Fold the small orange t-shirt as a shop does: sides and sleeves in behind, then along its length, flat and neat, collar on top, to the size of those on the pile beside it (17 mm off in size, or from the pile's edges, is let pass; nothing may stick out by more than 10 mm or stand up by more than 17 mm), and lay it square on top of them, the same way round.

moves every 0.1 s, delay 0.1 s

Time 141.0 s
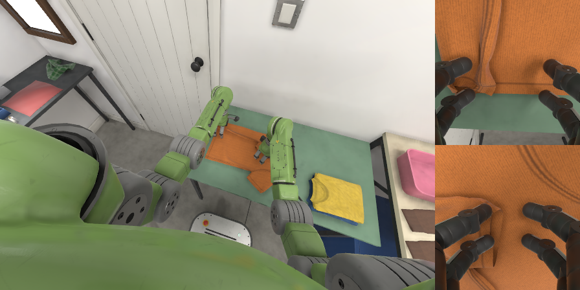C561 R556685339500600500423500436029t518478646i518523646m482523647r482477647e550627262 L503686381500600500470500405069t518543647i518457646m482457647r482543647e473615309

R494500495 L497500488
R495500495500501500500 L496500488
R496499495 L497499489
R496500495 L497500490
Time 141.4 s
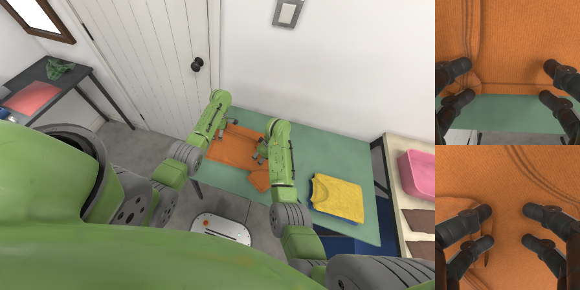C561 R554685338500600500423500436029t518478646i518523646m482523647r482477647e550628260 L501686376500600500470500405069t518543647i518457646m482457647r482543647e472617304

R495500495 L497500490
R495500495 L497499491
R496499496 L497499492
R497500497 L498500493
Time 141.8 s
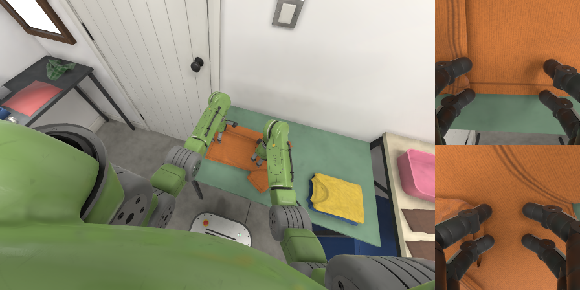C561 R552685336500600500423500436029t518478646i518523646m482523647r482477647e549628259 L500686372500600500469500405069t518543647i518457646m482457647r482543647e470618301

R499500498
hold
R500499499
hold
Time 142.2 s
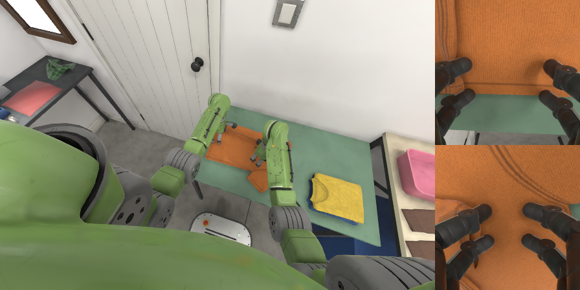C561 R552685336500600500423500436029t518478646i518523646m482523647r482477647e549628258 L500686372500600500470500405069t518543647i518457646m482457647r482543647e470618300

hold
R499498496500501500500 L499497497t500497500i500503500m500503500r500497500
R499496493 L498495494t500492500i500509500m500508500r500492500
R499494491 L498493492t500488500i500512500m500512500r500488500
R499493489 L497492491t500488500i500512500m500512500r500488500
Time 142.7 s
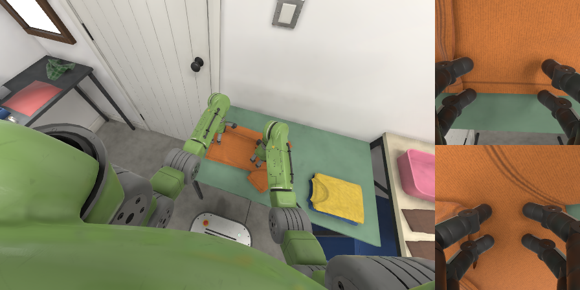C561 R552684334500600500422500437029t518478646i518523646m482523647r482477647e549629256 L499685370500600500470500405059t518537647i518462646m482462647r482538647e469619298

R499493487 L496492490t500488500i500512500m500512500r500488500
R498493486500501500500 L496492489t500496499i500504499m500505499r500495499
R498494484 L496493487t500487496i500518495m500518495r500482495
R498495483 L496494485t500497500i500503500m500504500r500496500
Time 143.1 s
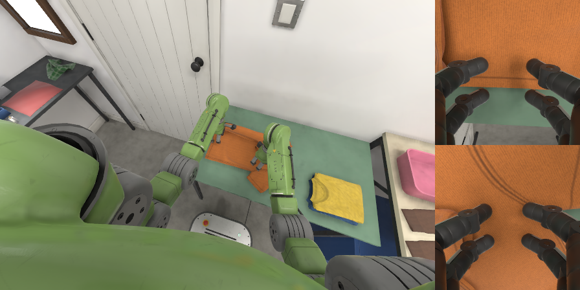C561 R551681329500600501422500438029t518478646i518523646m482523647r482477647e549629251 L498681366500600500470500405035t518525646i518474646m482474646r482526646e467619294

R498497481 L495496484t500494499i500508499m500508499r500492499
R498498480500501500500 L494498483t500486495i500518493m500519493r500481493e495506486
R498499479 L494500482t500502501i500497501m500497501r500503501
R498500479 L494500482m500491503r500509503
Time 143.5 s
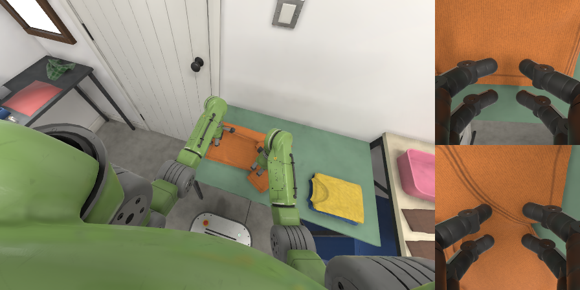C561 R550680321500600501421501438029t518478646i518523646m482523647r482477647e548629243 L495680359500600500469500405005t518512643i518490642m482491642r482509642e465621287

R498501479e500498482 L494500481
R498501479e500498482 L494501481t500504501i500495502
R499501480500501500500e500498482 L494501481e497501492
R499502481 L494502482e494507485
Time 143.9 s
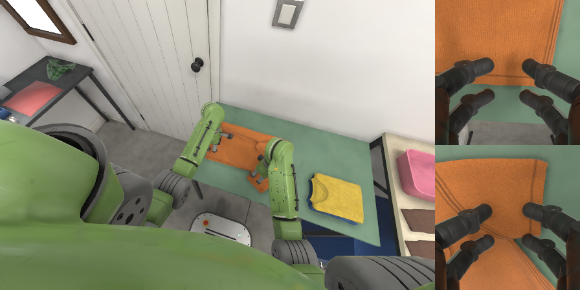C561 R549681312500600501421501439029t518478646i518523646m482523647r482477647e548630234 L493681352500600500469500405028t518522647i518478646m482478646r482522646e462622280

R499502483 L495502484e494507485
R498503484 L495502485e495504487
R498502487 L496502488e495501489
R499502490 L496502490e496500491
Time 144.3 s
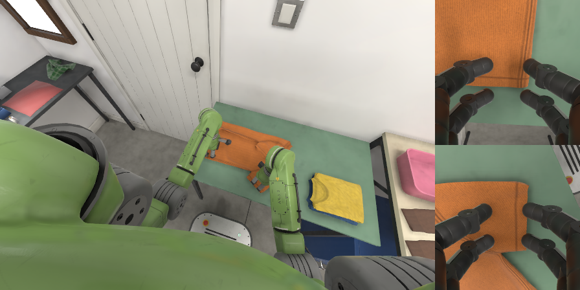C561 R549682305500600501421501439029t518478646i518523646m482523647r482477647e548630228 L491681345500600500469500405029t518522647i518478647m482478646r482522646e459624274

R500501494 L498501494
R500500497
hold
hold
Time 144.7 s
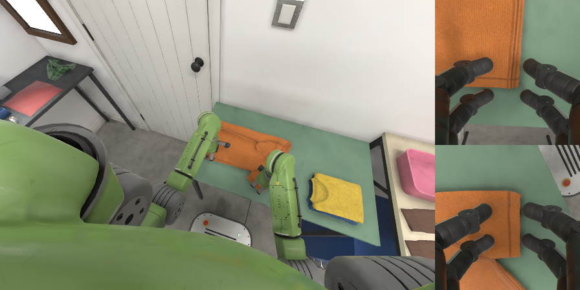C561 R549682303500600501421501439029t518478646i518523646m482523647r482477647e548630226 L490682343500600500469500405029t518522647i518478647m482478646r482522646e459624273

hold
hold
R500501500 L500501500
R499503501 L500503501
R499505502 L500505502
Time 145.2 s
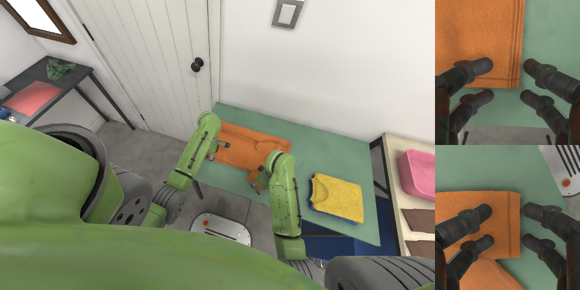C561 R549683303500600501421500439029t518478646i518523646m482523647r482477647e548630227 L490683344500600500470500405029t518522647i518478647m482478646r482522646e459624273

R500505503 L500506502
R500506502 L500506501
R499507501 L501506501
R499507500 L501506500
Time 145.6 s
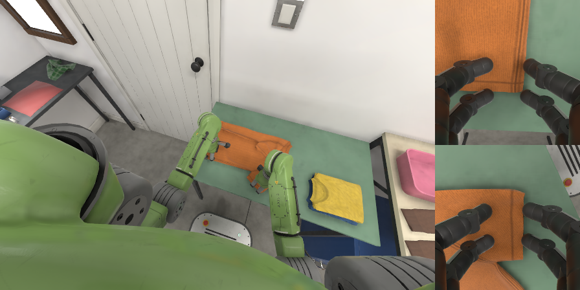C561 R549686304500600500421500439029t518478646i518523646m482523647r482477647e548631227 L490686344500600500470500405029t518522647i518478647m482478646r482522646e460625274

R500506500 L500507499
R500506499 L500506499
R500505500 L500505500
R500504500 L499504500
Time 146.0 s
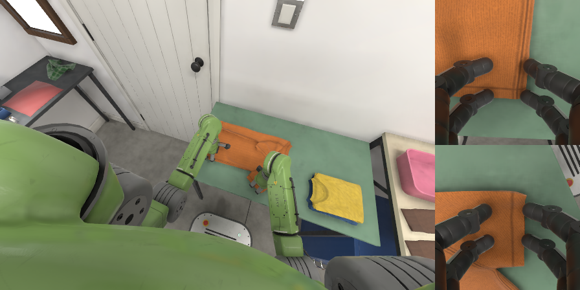C561 R549689305500600500421500439029t518478646i518523646m482523647r482477647e548632228 L491688345500600500469500405029t518522647i518478647m482478646r482522646e460626274

R500503499 L499503499
hold
hold
hold
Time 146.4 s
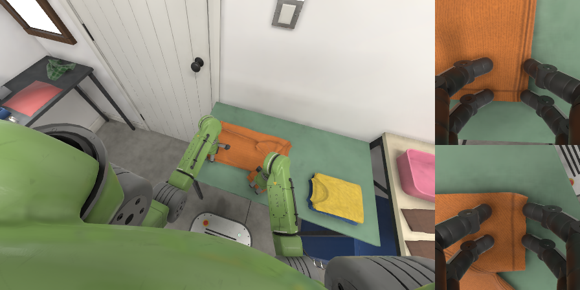C561 R549690305500600501421500439029t518478646i518523646m482523647r482477647e548632227 L491690345500600500470500405029t518522647i518478647m482478646r482522646e459626274

R500501499 L500500499
L500501499
R500502499 L500502500
hold
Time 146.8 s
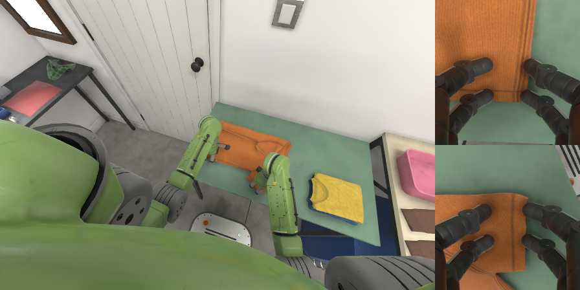C561 R549690305500600501421501439029t518478646i518523646m482523647r482478646e548632227 L491690345500600500470500405028t518522647i518478647m482478646r482522646e460626274

L500501499
R499502499
Li500499500
hold
Rt500502500i500498500m500498500r500502500 Lt500497500i500502500m500502500r500498500
Rt500504500i500495500m500495500r500504500 Lt500495500i500504500m500504500r500496500
Rt500504500 L500500499t500495500i500504500r500496500
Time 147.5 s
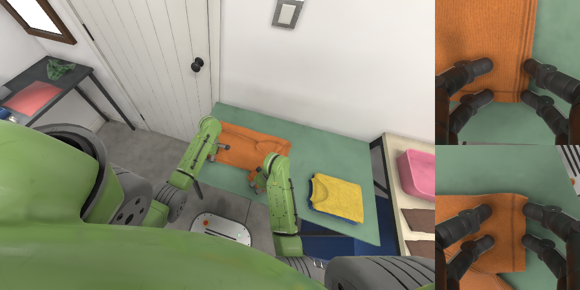C561 R549690305500600501421501439027t518479646i518522646m482521646r482478646e548633228 L491690345500600500470500405026t518521647i518479646m482479646r482521646e460626275

Rt500504500i500496500m500496500r500504500 Lt500495500i500505500m500504500r500496500
Rt500504500i500496500m500496500r500504500 Lt500495500i500504500m500504500r500496500
Rt500504500i500496500m500496500r500504500 Lt500495500i500504500m500504500r500496500
Rt500504500i500496500m500496500r500504500 Lt500495500i500505500m500504500r500496500
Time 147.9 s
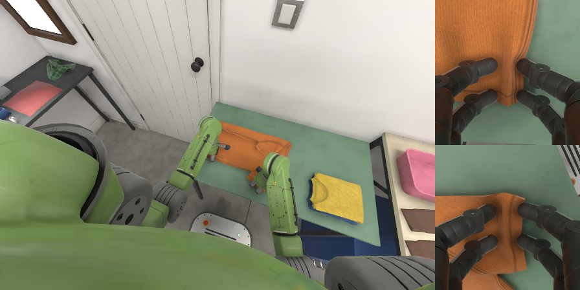C561 R549690305500600501421501439017t518484646i518516646m482516646r482483646e548633227 L491690345500600500470500405015t518514647i518484646m482483646r482516646e460626274

Rt500504500i500496500m500496500r500504500 Lt500495500m500504500r500496500
Rt500504500i500496500m500496500r500504500 Lt500495500i500505500m500504500r500496500
Rt500504500i500495500m500496500r500504500 Lt500495500i500505500m500504500r500495500
Rt500504500i500495500m500496500r500504500 Lt500495500i500505500m500504500r500495500
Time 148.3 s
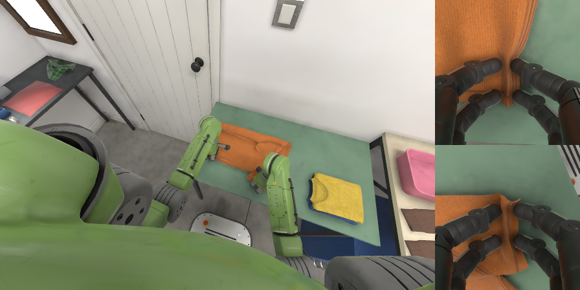C561 R549690305500600501421501439008t518488646i518512647m482512646r482487646e548632228 L491690345500600500470500405004t518508647i518488647m482488646r482512646e460626274

Rt500504500i500495500m500496500r500504500 Lt500495500i500505500m500504500r500495500
Rt500504500i500494499m500496500r500504500 Lt500494499i500506499m500504500r500495500
Rt500505500i500494499m500495500r500505500 Lt500496499i500502499m500505500r500495500
Rt500503500i500493499m500495500r500505500 Lt500498499m500506500r500494500
Rt500500499i500493499m500494500r500506500 Lr500492499
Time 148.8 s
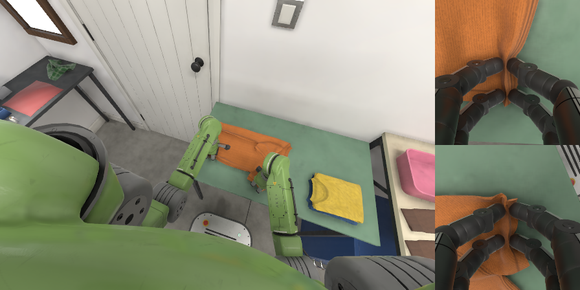C561 R549690305500600501421501439002t518491647i518509648m482508648r482489648e548632228 L491690345500600500470500405002t518506648i518488648m482491648r482508649e460626275

Rt500500499i500497498m500493499r500502499 Lt500492496i500509496m500509496r500490495
R500503499t500507498i500490496m500491496r500509496 Lt500482491i500525488m500524487r500475486
Rt500518492i500476487m500477487r500525487 Lt500473483i500537477m500537475r500463474
Rt500527485i500464476m500465476r500537477 Lt500471481i500540473m500540471r500460470
Rt500529482i500459471m500461471r500541472 Lm500540472
hold
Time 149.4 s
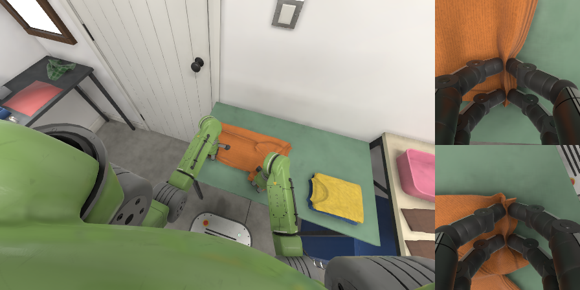C561 R549690305500600501421501439000t518492647i518508647m482506647r482491647e548632228 L491690345500600500470500405000t518504647i518489647m482491647r482507648e460626275

Rm500462472
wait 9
R500499498498500500500 L499499498
R500496497497500499500 L499498497499500500500
R500493497497500498500 L499496497498500501500
R499490496496500498500 L499494496498500501500
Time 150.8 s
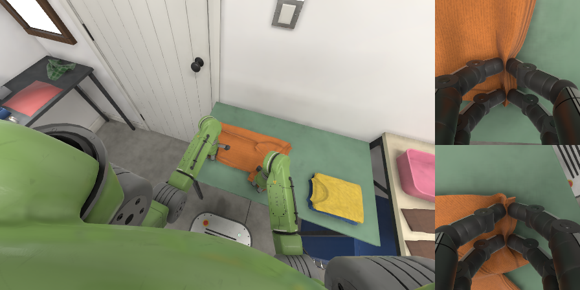C561 R549689304501600498421500439000t518492647i518508647m482506647r482491647e548632229 L490690344500600499469499405000t518504647i518489647m482491647r482507648e460626274

R499487496495500498500 L498493494497500501500
R499487496495499498500 L498493494497500501500
R499489495495499498500 L498495493497500501500
R499491494494500498500 L498495492497500501500
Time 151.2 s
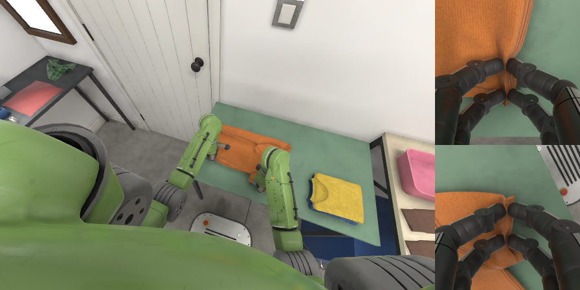C561 R548684303504600491421498439000t518492647i518508647m482506647r482491647e548629232 L490687342498600495470495405000t518504647i518489647m482491647r482507648e460624275

R498494494495500499500 L497497491497500501500
R497496493496500499500 L497498491497500501500
R497497492497500500500 L497499490497500501500
R497498491497499500500 L496499489
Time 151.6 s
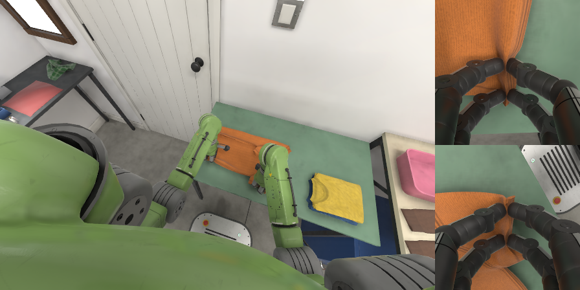C561 R548681300506599484421495439000t518492647i518508647m482506647r482491647e548627233 L488686338497599490470490405000t518504647i518489647m482491647r482507648e459623273

R497498490497499500500 L496499488498500500500
R497498489498500500500 L496499487497500500500
R496498488497500501500 L496499487497500501500
R496498488497500501500 L496499487498500501500
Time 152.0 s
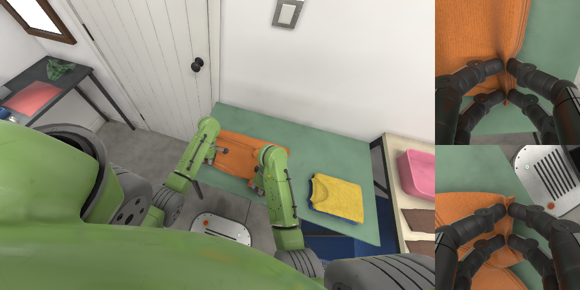C561 R546681296506598481421493439000t518492647i518508647m482506647r482491647e548625231 L487686333496599487470487406000t518504647i518489647m482491647r482507648e458622270

R496499487497500500500 L496500486498500501500
R496499487498500500500 L496500486497500501500
R496499485497500500500 L496499485
R495499485497500500500 L495499485498500501500
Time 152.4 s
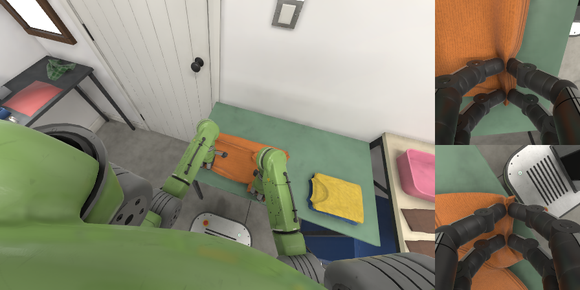C561 R545680290505597477422490439000t518492647i518508647m482506647r482491647e549624228 L485686327495599484470483406000t518504647i518489647m482491647r482507648e456621267

R495499485497499500500 L495500485497500501500
R495499485497500500500 L495500485
R495499485498500500500 L495500485498500500500
R495499485498500500500 L496499486498500501500
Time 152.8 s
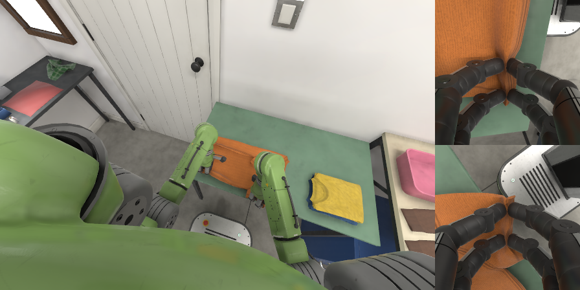C561 R542680284505596473422487439000t518492647i518508647m482506647r482491647e549623224 L483686321494598481470480407000t518504647i518489647m482491647r482507648e454620262

R496499485497500501500 L496499487498500501500
R496500486 L496500486498500501500
R496500486498500500500 L496500487498500500500
R496500487498500500500 L496500488498500500500
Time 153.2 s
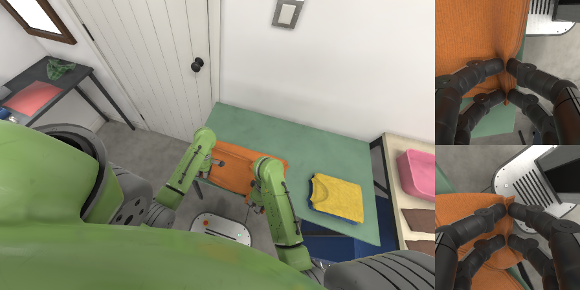C561 R541680278505595470422485439000t518492647i518508647m482506647r482491647e550622220 L481685315493597478470477407000t518504647i518489646m482491647r482507648e453619259

R496500488498500500500 L496500489498500500500
R497500490498499500500 L497500490
R497500491 L497500491499500501500
R497500492 L498500493499500501500
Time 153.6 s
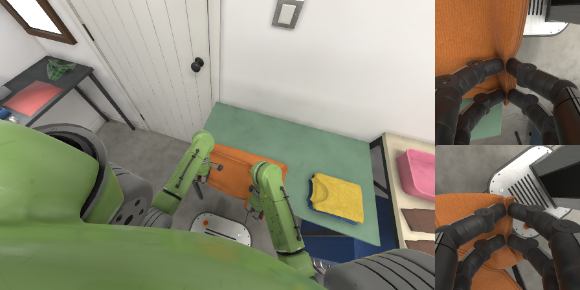C561 R539680273505594468423484439000t518492647i518508647m482506647r482491647e551621217 L480685311493597476470475408000t518504647i518489646m482491647r482507648e451619256

L499500496
R500500498
hold
hold
